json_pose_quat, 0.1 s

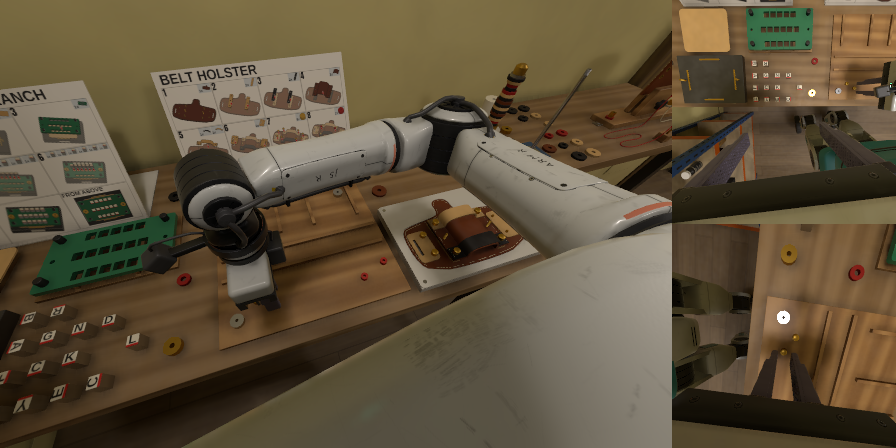R 344 -3 45, 0 0 -100, 99 -13 0, 23. L 300 309 314, 0 0 -100, 0 -100 0, 128. Base. Head -25 52. Camera 138 -32 473, 56 -26 -79, -43 -90 0
{"right": {"position": [0.344, -0.003, 0.045], "rotation": [0.000, 0.751, 0.660, -0.001], "gripper": 0.023}, "left": {"position": [0.300, 0.309, 0.314], "rotation": [0.000, 1.000, 0.001, 0.000], "gripper": 0.128}, "base": [0.000, 0.000, 0.000], "head": [-0.443, 0.906]}

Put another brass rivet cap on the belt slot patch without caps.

{"right": {"position": [0.344, -0.003, 0.043]}, "head": [-0.441, 0.904]}
